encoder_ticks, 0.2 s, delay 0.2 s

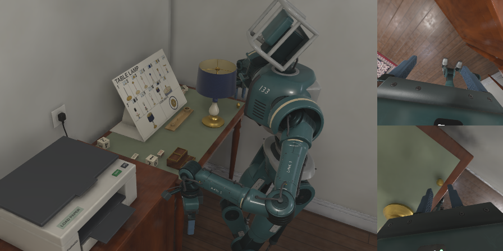R joints 103 128 -130 61 98 -60 13, -34 -732 800, -1 -1 -100, -98 -20 1, 37. L joints 43 58 -53 107 66 -92 41, 418 302 880, 0 1 -100, 0 -100 -1, 110. Torso joints 433. Base. Camera 586 1262 1885, -13 -83 -54, -99 13 4
3217,3501,565,2741,3159,1369,2193,37,2538,2708,1443,3268,2804,1000,2515,110,433,0,0,2048

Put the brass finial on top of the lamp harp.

3315,3493,484,2675,3143,1389,2167,37,2538,2708,1443,3268,2804,1000,2515,110,433,0,0,2048
